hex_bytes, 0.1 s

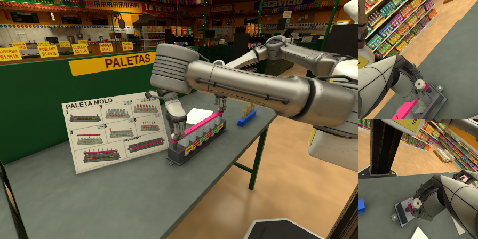R 236 393 940, 1 100 1, -8 1 -100, 24, tips 15 30 134, 26 70 135, 7 71 135, -11 47 60. L -23 393 648, 0 100 0, -48 0 88, 23, tips 15 -29 134, 26 -69 135, 7 -69 135, -11 -46 61. Base. Camera 1328, -1 44 90, 100 1 0

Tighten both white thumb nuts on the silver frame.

8008008008027FDAA3EAE8008008008008008008008008008008008008007FD7F98137F7920EAA7F38018007FF7F27FD800800800800800800800800800
